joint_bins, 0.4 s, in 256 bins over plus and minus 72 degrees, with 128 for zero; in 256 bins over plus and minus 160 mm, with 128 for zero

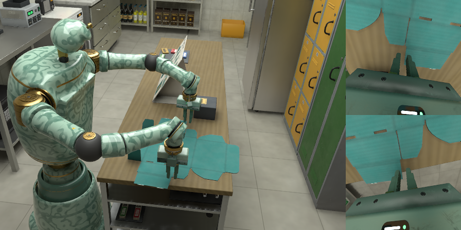R joints 99 29 -89 72 122 -109 -18, 610 -198 39, 0 -1 -100, 100 9 0, 16. L joints 96 32 -85 76 121 -112 -13, 600 206 40, 0 1 -100, -100 5 0, 16. Torso joints 250. Base. Camera 776 -1086 858, -16 84 -52, 98 21 4

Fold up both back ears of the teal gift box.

127 123 128 119 127 127 124 38 127 124 129 119 128 127 122 37 128 128 128 128
